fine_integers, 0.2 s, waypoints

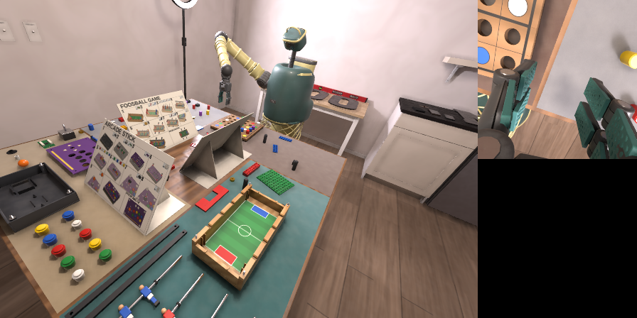R 611 -187 135, 1 2 -100, 26 -96 -2, 56. Base. Camera 1702 946 667, -64 -52 -56, -69 71 13
61120,-18664,13466,-30942,-4127,-123,5597,0,0,0

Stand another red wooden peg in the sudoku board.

61378,-24171,13441,-31050,-4124,-77,5597,0,-1,0
